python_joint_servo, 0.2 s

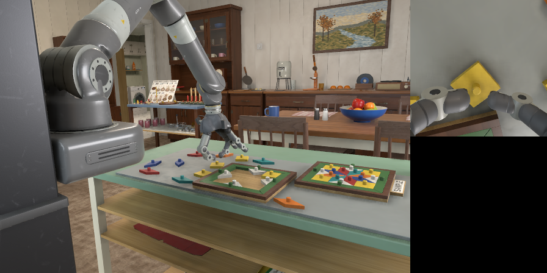R joints -21 45 -14 99 5 40 1, 635 95 44, 6 -2 -100, 98 -21 6, 18, tips 0 -22 158, 30 125 157, 0 20 160, -30 121 160. Torso joints 737. Base. Camera -268 -619 357, 75 64 -19, 64 -77 -4
arm.servo_j([-0.361, 0.793, -0.242, 1.722, 0.080, 0.694, 0.015])
arm.gripper.move(0.018)
arm.move_thumb(0.000, -0.022, 0.158)
arm.move_index(0.030, 0.125, 0.157)
arm.move_middle(0.000, 0.020, 0.160)
arm.move_ring(-0.030, 0.121, 0.160)
torso.move(0.737)
base.move(0.000, 0.000, 0.000)

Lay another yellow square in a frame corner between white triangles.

arm.servo_j([-0.354, 0.811, -0.234, 1.725, 0.092, 0.668, 0.017])
arm.gripper.move(0.009)
arm.move_thumb(0.000, -0.017, 0.158)
arm.move_middle(0.000, 0.015, 0.160)
arm.move_ring(-0.030, 0.124, 0.157)
